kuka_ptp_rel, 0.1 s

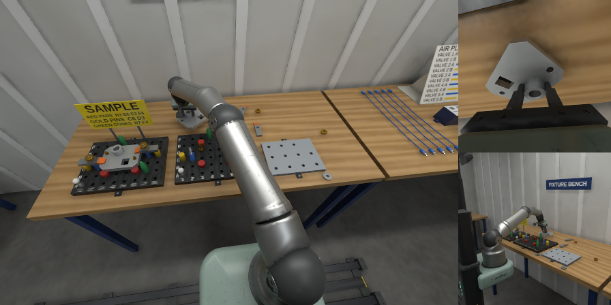R joints -14 68 24 42 -38 56 42, 788 263 44, 37 -3 -93, 9 100 0, 41. Torso joints 509. Base. Camera 10 142 665, 62 -7 -78, -12 -99 0

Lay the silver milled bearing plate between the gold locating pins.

PTP_REL {A1 1.09, A2 -3.44, A3 1.18, A4 3.61, A5 -0.62, A6 0.68, A7 1.64}
GRIP(30.4)
